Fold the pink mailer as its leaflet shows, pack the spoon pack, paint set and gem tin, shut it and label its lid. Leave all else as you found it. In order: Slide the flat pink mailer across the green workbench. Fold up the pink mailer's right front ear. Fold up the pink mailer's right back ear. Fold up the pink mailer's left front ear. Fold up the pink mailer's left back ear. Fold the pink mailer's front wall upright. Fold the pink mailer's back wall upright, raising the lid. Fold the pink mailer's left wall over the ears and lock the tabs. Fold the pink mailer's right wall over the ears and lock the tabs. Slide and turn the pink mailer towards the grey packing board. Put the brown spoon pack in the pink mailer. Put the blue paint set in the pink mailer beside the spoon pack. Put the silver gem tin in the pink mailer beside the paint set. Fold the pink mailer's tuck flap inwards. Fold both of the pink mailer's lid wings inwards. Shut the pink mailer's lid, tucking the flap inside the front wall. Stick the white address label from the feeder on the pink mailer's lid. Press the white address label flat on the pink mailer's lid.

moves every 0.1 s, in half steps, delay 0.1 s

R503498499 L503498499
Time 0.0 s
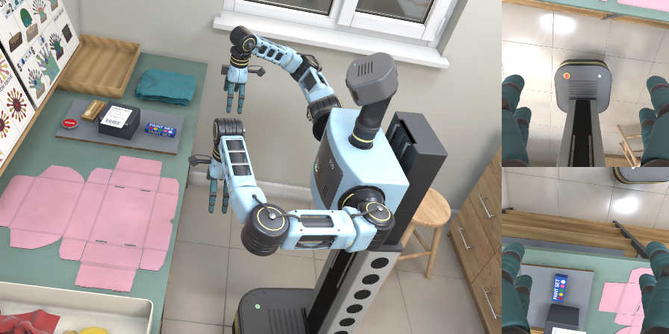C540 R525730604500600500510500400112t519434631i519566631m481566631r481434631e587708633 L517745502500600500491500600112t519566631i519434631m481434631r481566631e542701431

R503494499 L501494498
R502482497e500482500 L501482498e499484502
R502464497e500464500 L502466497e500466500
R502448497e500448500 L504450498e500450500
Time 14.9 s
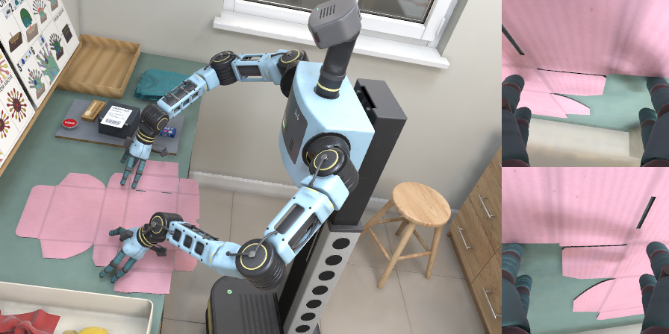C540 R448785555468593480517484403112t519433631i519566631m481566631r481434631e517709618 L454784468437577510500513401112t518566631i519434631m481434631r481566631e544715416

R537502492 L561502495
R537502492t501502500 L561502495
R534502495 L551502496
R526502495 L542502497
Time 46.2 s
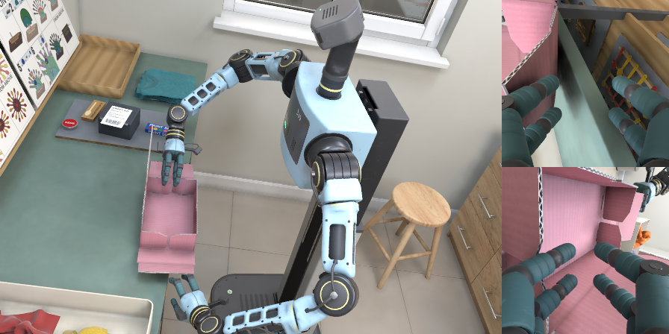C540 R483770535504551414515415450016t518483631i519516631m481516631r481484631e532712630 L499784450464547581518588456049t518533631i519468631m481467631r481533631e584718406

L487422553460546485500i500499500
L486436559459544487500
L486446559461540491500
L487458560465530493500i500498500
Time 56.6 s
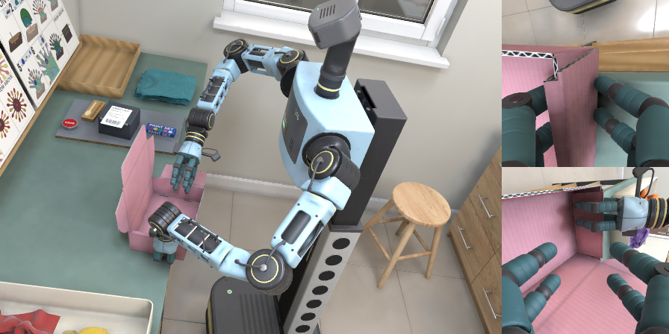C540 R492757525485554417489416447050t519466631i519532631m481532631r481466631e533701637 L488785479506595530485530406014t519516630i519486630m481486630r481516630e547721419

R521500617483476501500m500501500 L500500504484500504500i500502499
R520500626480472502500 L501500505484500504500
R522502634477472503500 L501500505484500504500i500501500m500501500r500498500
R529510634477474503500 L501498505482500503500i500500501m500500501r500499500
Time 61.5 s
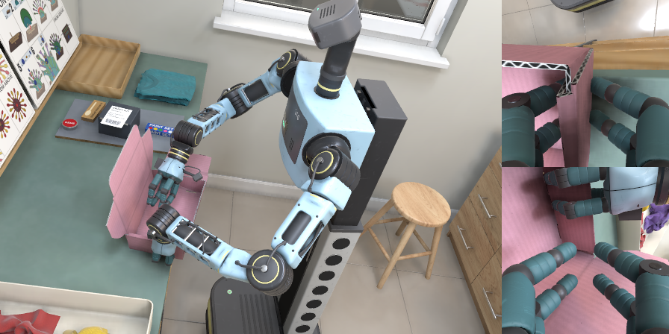C540 R473760489468562428475421444016t519484631i519516631m481516631r481484631e528735595 L487785477506594534485534407007t519510626i519487628m481487628r481510627e548721418

R471520420486512508500
R486512454
R497508482 Lt500496499i500518491m500518491r500488495
hold
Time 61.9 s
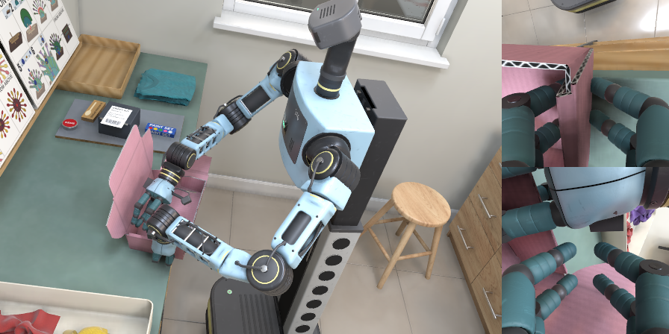C540 R468762479463556426475417450016t519484631i519516631m481516631r481484631e528737585 L487785477506594534485534407007t519510626i519487628m481487628r481510627e548721418

hold
R503500502
hold
hold
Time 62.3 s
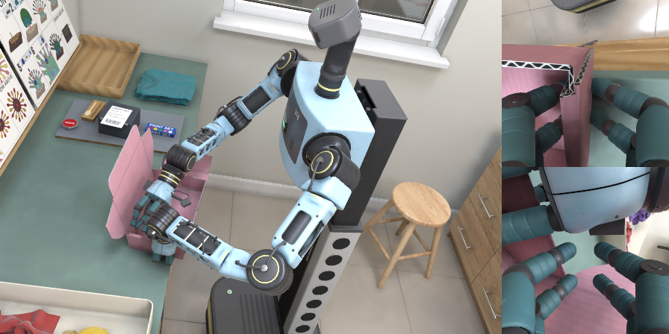C540 R469763479462556426475417450016t519484631i519516631m481516631r481484631e528737585 L487785477506594534485534407007t519511627i519488628m481487628r481510627e548721418

R502500504 L501498503
hold
hold
hold
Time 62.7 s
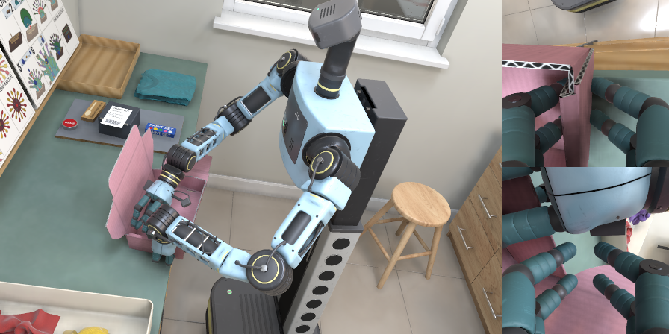C540 R469763479462556426475417450016t519484631i519516631m481516631r481484631e528737585 L487785477506594534485534407007t519511627i519488628m481487628r481510627e548721418

R499502497491500504500
R498506492483500509500
R499516495
R501526498492500505500
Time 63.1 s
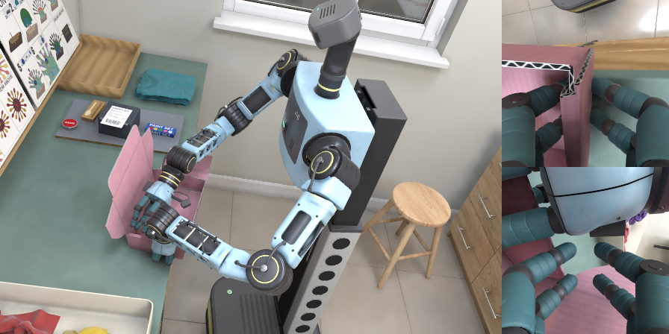C540 R468764478461550423477413456016t519484631i519516631m481516631r481484631e530738586 L487785477506594534485534407007t519511627i519488628m481487628r481510627e548721418

R502532504
R503532507
R502524508
R500518507t500493502 Li500516491r500488495
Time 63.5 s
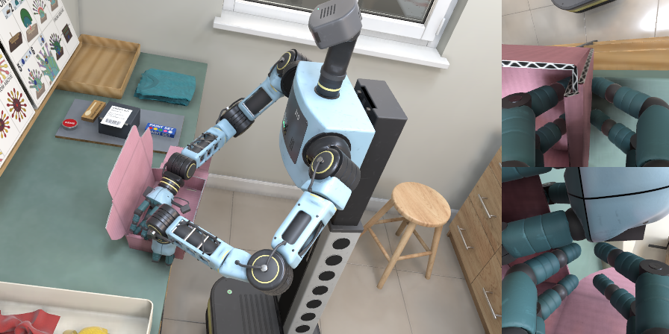C540 R468768478460548422478412457008t519492628i519516631m481516631r481488630e531738586 L487785477505594534485534407007t519512627i519488628m481488628r481511628e548721418

Rt500489503 Lt500494498m500516491
Rt499487504 Lr500487494
Rt499484505
Rt499483505 Li500515492
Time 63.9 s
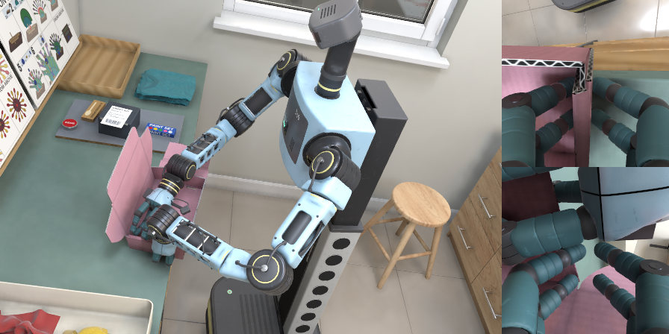C540 R468769478460548422478412457007t519492628i519516631m481516631r481484631e531738586 L487786477505594534485534407007t519512628i519489628m481489628r481512628e548721418

Rt500481505
R501508505t500480505
R502510513t500479506 L501496503
R504510521t499478506 L501496505
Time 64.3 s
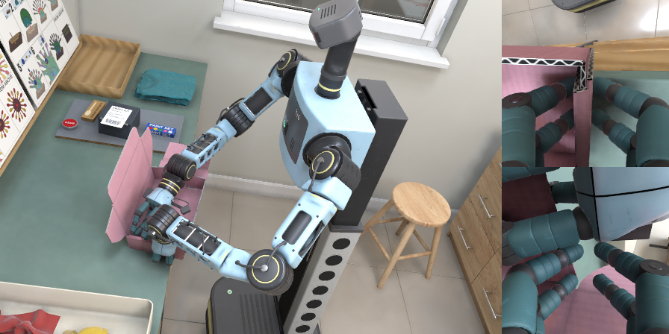C540 R468768478460548421478412458009t519490629i519516631m481516631r481484631e531738586 L487786478505594534485534407007t519512628i519489628m481489628r481512628e548721418

R504512528t499477505 L502496508
R505514534t499476505 L502494508t500493497
R504514533t499475505 L502494508
R503516530t499474505 L500494507
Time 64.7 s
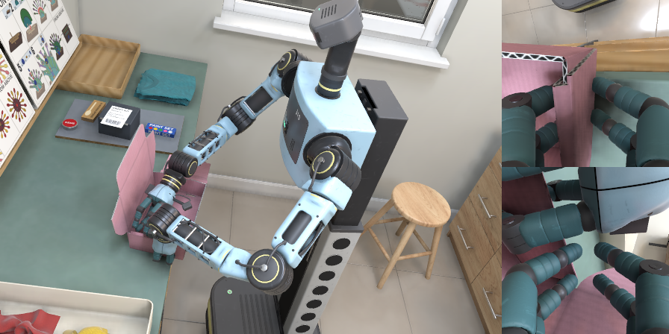C540 R469768483461548421478412458010t518489629i519516631m481516631r481484631e532738591 L488786479505594533485534407007t519512628i519489628m481488628r481511628e548722419

R500516519t499472505
R500516512t499471505
Rt499470505 Lr500487495
Rt499469505
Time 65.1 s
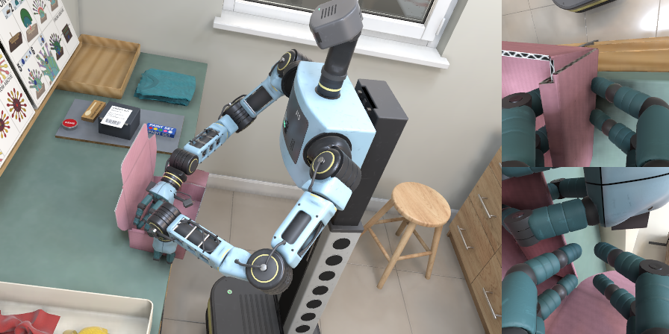C540 R469767484461547421478412459011t518489630i519516631m481516631r481484631e532738592 L488786479505594534485534407007t519512627i519488628m481488628r481511628e548722419

Rt500468505 L500494500
Lt500496499i500512494m500513493r500491497
Rt499467504 Lt500499500i500507496m500508496r500496499
Rt499467503 Lt500502501i500504498m500504497r500499500
Rt499466503 Lt500503501i500501499m500502498r500501501
Rt499465503 Li500500499m500501499r500503501
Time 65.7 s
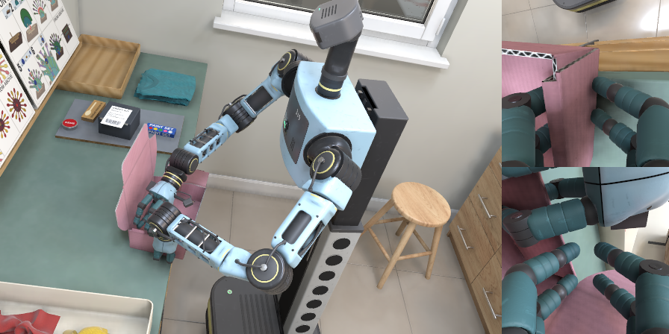C540 R469767484460547421478412459013t519487630i519516631m481516631r481484631e532738592 L488785479505594534485534407012t519515629i519487628m481487628r481514629e547722419

Lt500502501i500499500m500499500r500503501
Lt500499500i500502500m500501500r500497499
Lt500498500i500503500m500502500
Li500503500m500502500
